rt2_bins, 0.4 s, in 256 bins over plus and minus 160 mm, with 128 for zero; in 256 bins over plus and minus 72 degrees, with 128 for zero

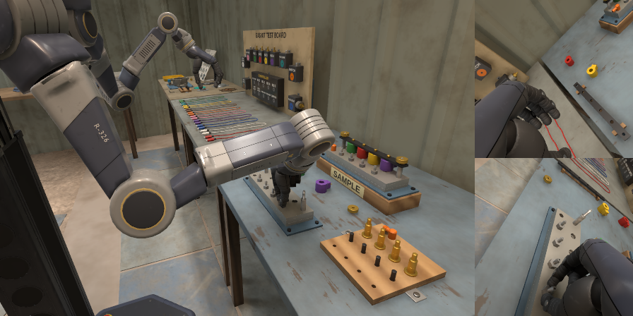R 477 -160 44, 0 0 -100, 16 99 0, 1, tips 16 35 123, 16 59 124, 6 44 65, -10 41 58, -21 40 52. L 438 346 251, 0 0 -100, -98 18 0, 39, tips 15 -20 124, 21 -75 125, 4 -74 125, -12 -75 122, -27 -77 109. Base. Camera 204 -688 425, 28 87 -41, 94 -33 -5

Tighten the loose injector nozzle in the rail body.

0 129 127 128 128 128 53 255 128 128 128 128 128 128 128 128 127 128 129 127 128 129 127 128 128 128 128 128 128 150 128 128 128 128 128 128 128 128 128 128 128 128 128 128 128 128 128 128
